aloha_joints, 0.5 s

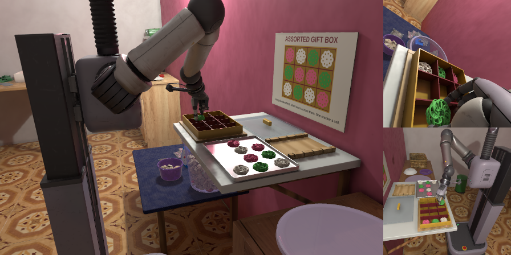R joints 130 9 58 125 -113 -31 78, 349 141 70, 0 -1 -100, 59 81 -1, 24, tips 12 14 104, 12 65 105, 5 36 58, -8 35 51. Torso joints 701. Base. Camera 102 -879 382, 20 93 -32, 97 -22 -4
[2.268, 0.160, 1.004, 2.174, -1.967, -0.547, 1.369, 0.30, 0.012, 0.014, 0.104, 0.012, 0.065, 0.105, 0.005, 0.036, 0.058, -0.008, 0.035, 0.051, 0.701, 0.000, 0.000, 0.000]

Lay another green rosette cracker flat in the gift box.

[2.201, -0.039, 1.084, 2.027, -1.976, -0.670, 1.531, 0.12, 0.013, 0.017, 0.104, 0.013, 0.061, 0.104, 0.005, 0.036, 0.058, -0.008, 0.034, 0.051, 0.701, 0.000, 0.000, 0.000]
